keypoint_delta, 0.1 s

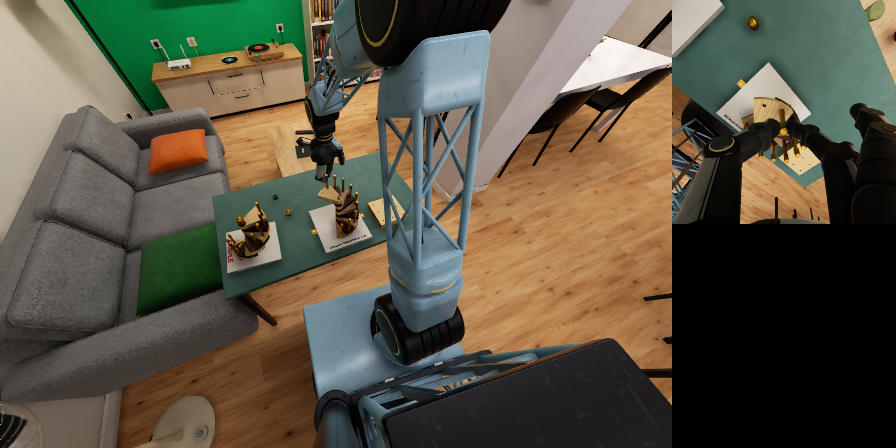R -37 626 654, 1 100 6, 37 -6 93, 5, tips 0 -17 175, 30 95 176, 0 12 177, -30 94 176. Base. Camera 1638, 0 83 56, 100 0 0

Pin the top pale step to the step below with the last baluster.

R500500500502499505498500495t500518492i500501500m500472485r500501499 B500500500
